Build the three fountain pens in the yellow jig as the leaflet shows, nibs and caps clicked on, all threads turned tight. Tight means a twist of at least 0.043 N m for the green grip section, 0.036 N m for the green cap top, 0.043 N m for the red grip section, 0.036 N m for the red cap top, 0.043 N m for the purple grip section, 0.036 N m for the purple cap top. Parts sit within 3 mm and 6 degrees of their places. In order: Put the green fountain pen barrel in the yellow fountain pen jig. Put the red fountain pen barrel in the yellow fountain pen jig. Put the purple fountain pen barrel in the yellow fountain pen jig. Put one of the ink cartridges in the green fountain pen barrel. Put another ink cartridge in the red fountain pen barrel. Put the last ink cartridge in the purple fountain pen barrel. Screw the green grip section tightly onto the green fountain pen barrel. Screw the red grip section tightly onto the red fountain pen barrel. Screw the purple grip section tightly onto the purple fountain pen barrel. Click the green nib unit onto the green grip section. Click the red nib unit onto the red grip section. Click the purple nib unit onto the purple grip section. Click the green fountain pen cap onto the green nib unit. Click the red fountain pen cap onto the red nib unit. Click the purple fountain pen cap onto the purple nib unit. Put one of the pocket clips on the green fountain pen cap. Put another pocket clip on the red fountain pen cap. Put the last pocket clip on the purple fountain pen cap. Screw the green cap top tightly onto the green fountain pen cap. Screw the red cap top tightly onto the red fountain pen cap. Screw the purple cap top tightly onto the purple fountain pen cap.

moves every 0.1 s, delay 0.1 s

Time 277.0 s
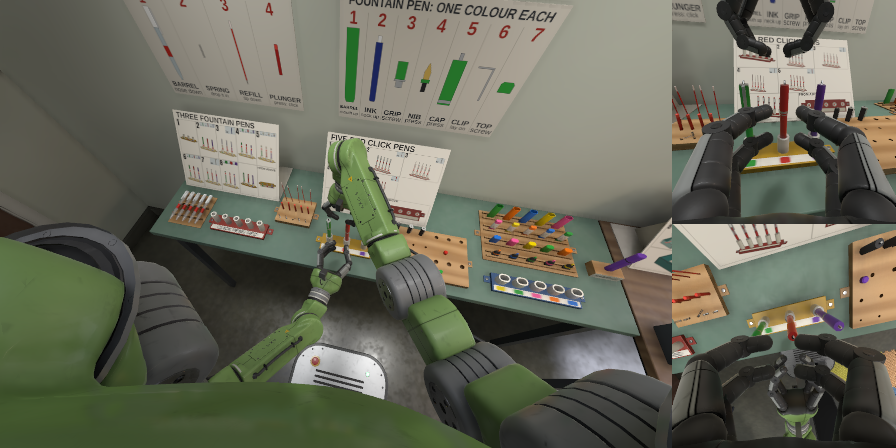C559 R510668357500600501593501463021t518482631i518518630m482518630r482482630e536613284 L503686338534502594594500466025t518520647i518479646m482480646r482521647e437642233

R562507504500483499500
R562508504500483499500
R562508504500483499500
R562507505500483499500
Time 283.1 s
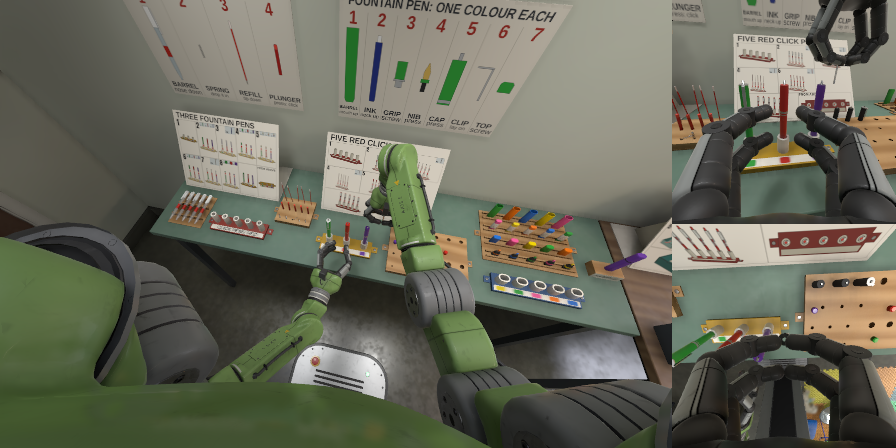C559 R530668356500600501596500470003t518490631i518510631m482508630r482492630e544615280 L503686338534502594594500466025t518520647i518479646m482480646r482521647e436642233

R441478489499522500500
R449492491499519500500
R464516494500513501500
R481530496500507501500
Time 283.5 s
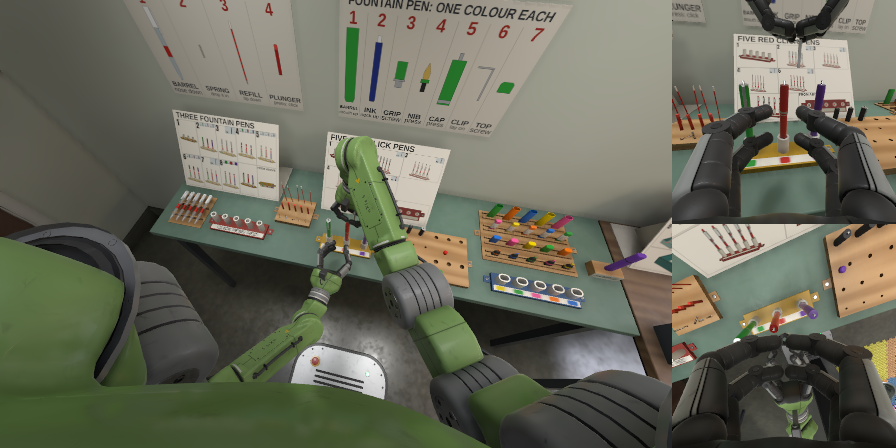C559 R509666352501600500584499446003t518491631i518510631m482508630r482492630e536615281 L503686338534502594594500466025t518520647i518479646m482480646r482521647e437642234

R494529498
R500519499
R502509499
R501502499
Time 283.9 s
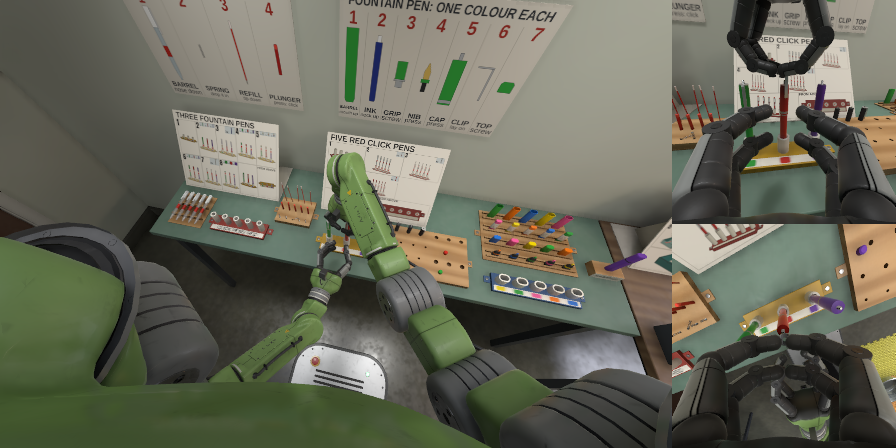C559 R507674352501600500583499444003t518491631i518510631m482508630r482492630e535618280 L503686338534502594594500466025t518520647i518479646m482480646r482521647e436642233

R501501498
hold
R501500499
hold
hold
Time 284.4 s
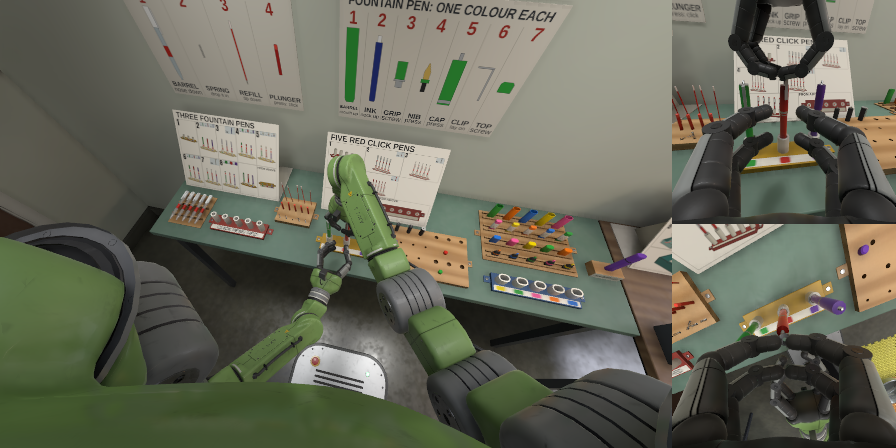C559 R507675352500600500583500444003t518491631i518510631m482508630r482492630e535618280 L503686338534502594594500466025t518520647i518479646m482480646r482521647e436642233

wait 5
R502501500
R502503501
R501506501
R500507500
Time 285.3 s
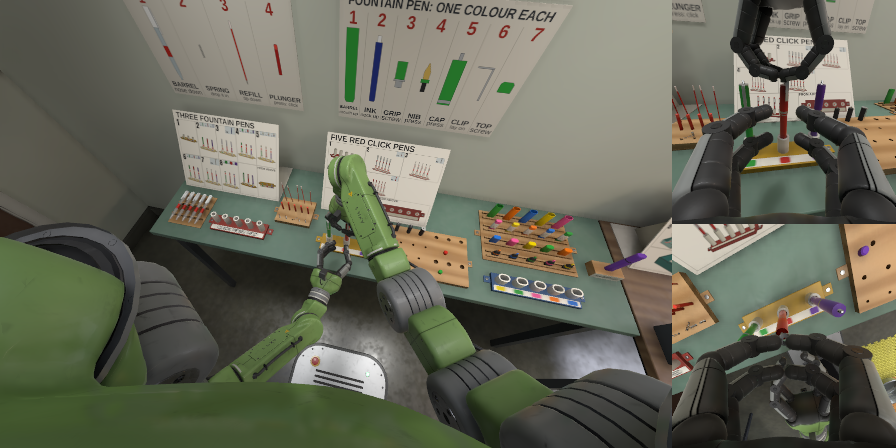C559 R507676352500600500583500444003t518491631i518510631m482508630r482492630e535619280 L503686338534502594594500466025t518520647i518479646m482480646r482521647e436642233

hold
hold
R501503499
R501503499
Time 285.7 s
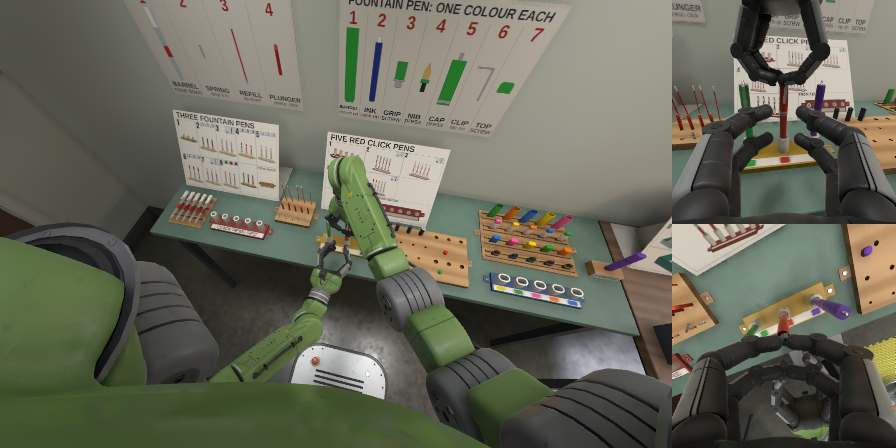C559 R507677353500600501583500444003t518491629i518510630m482508630r482492630e535619281 L503686338534502594594500466025t518520647i518479646m482480646r482521647e436642234

hold
R501502498
R501498498
R501493498
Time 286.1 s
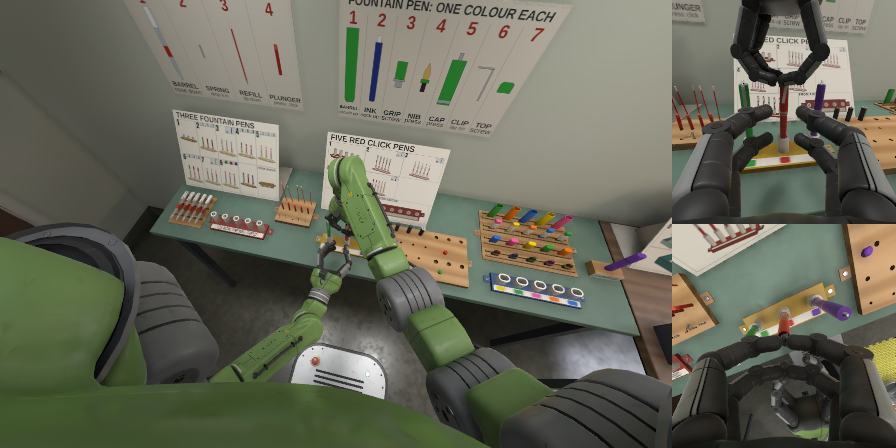C559 R507677353500600500583500444003t518491630i518510630m482508630r482492630e535619281 L503686338534502594594500466025t518520647i518479646m482480646r482521647e436642234

R501493499
R500495499i500499500
hold
hold
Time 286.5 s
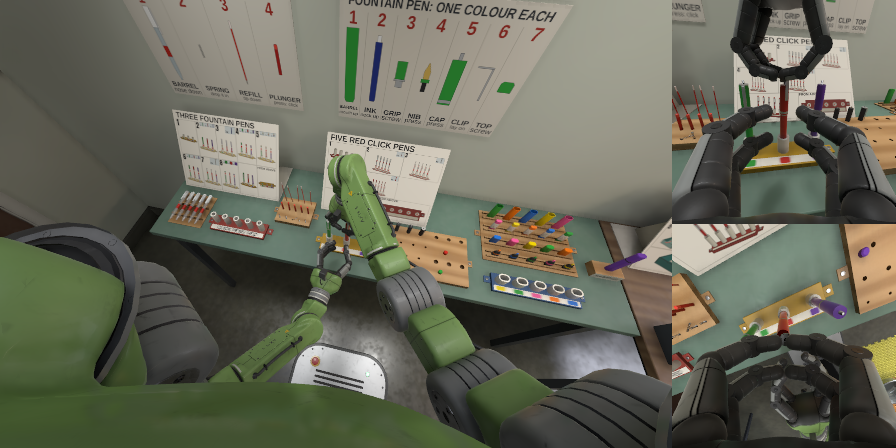C559 R507675352500600500583500444003t518491630i518510631m482508630r482492630e535618281 L503686338534502594594500466025t518520647i518479646m482480646r482521647e436642233

hold
R500501499
R500503499
R500505499
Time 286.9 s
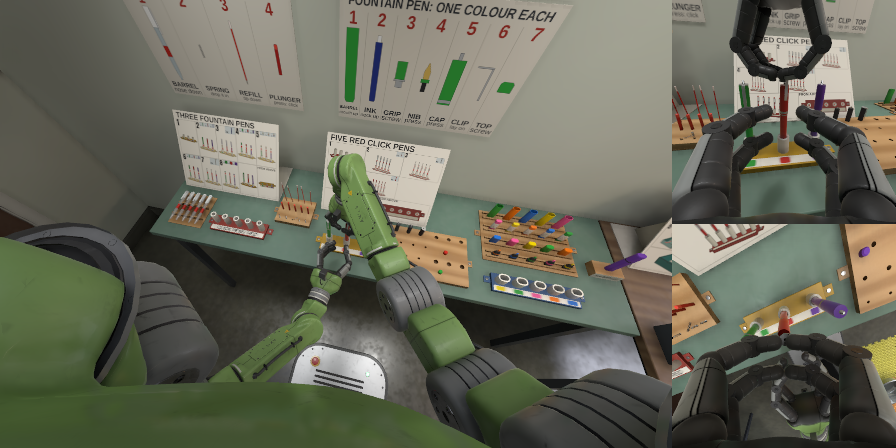C559 R507676352500600500583500444003t518491630i518510631m482508630r482492630e535618281 L503686338534502594594500466025t518520647i518479646m482480646r482521647e436642233

R500506499
R501505499
hold
hold
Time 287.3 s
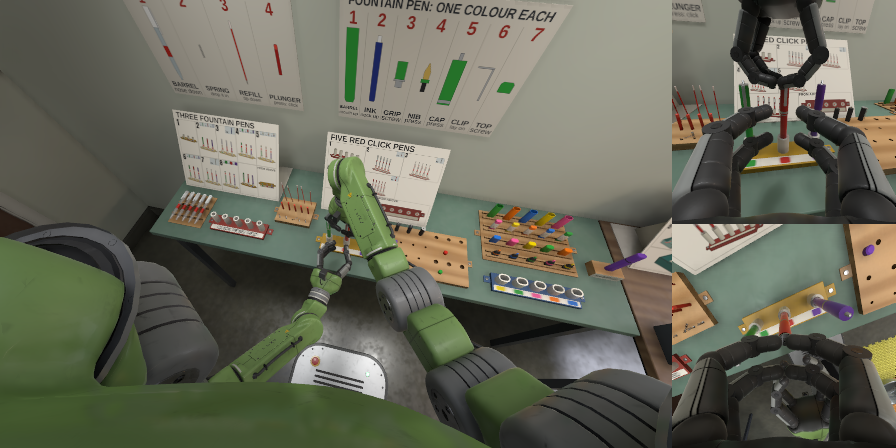C559 R507678353500600500583500444003t518491630i518510631m482508630r482492630e535619281 L503686338534502594594500466025t518520647i518479646m482480646r482521647e436642233

R500499498
hold
R501499499500499500500t500498500i500501499m500502500r500498500
R501499499500498500500t500494501i500506500m500507501r500493501
Rt500491500i500508500m500510501r500491501
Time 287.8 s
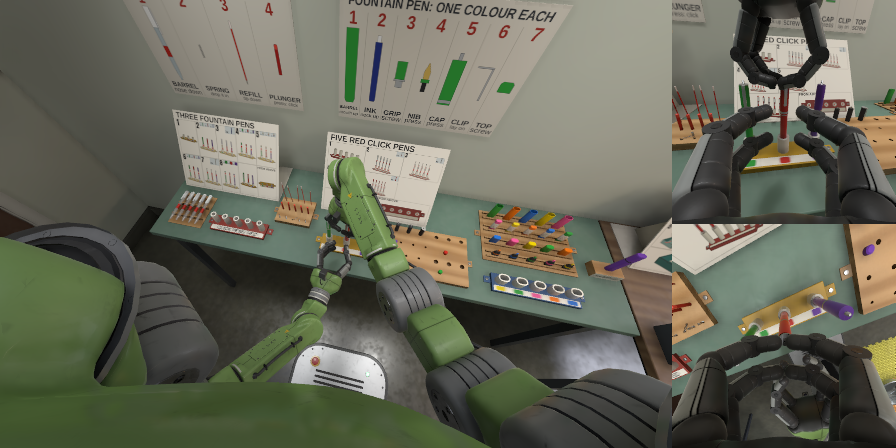C559 R507678353500600500583500445004t518490630i518510630m482509630r482491630e535619281 L503686338534502594594500466025t518520647i518479646m482480646r482521647e436642233

R500498499i500508500r500492500
R501491499i500506500
R503484499500499500500i500505500r500498500
R514477500500496500500
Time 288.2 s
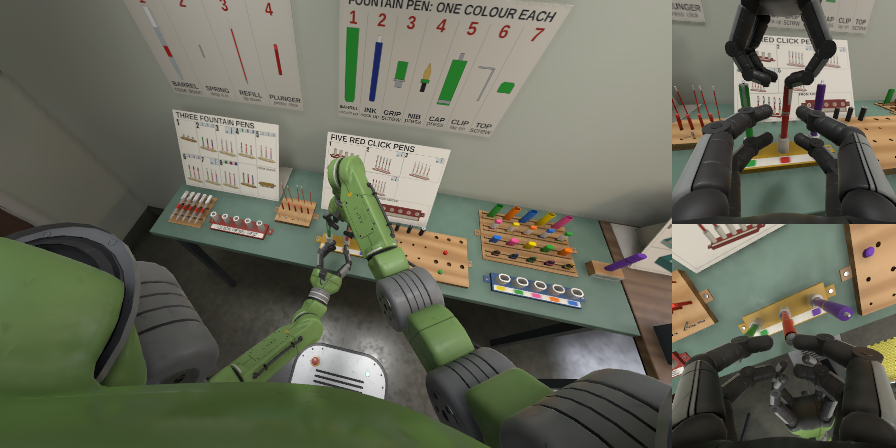C559 R507675352500600500584500446021t518482630i518518630m482518631r482482630e535618281 L503686338534502594594500466025t518520647i518479646m482480646r482521647e436642233

R528475501500492500500
R544485503500487500500
R555497504499484500500
R560504505499482500500i500499500
